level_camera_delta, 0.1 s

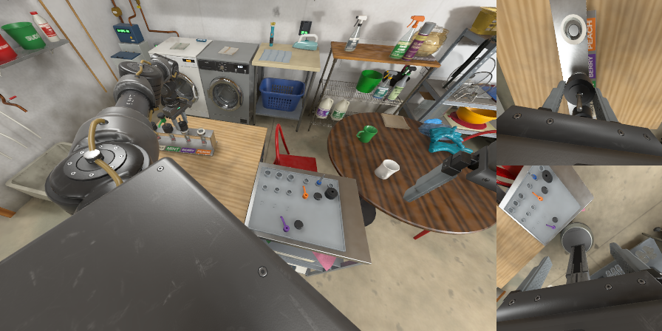R 303 232 81, 0 100 0, 75 0 -67, 110. L -351 569 701, 1 100 0, -43 0 -90, 51. Base. Head 42 53. Camera 1591, 0 80 60, 100 0 0

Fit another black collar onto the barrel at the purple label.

R500500500 L501506501500500500494 B500500500
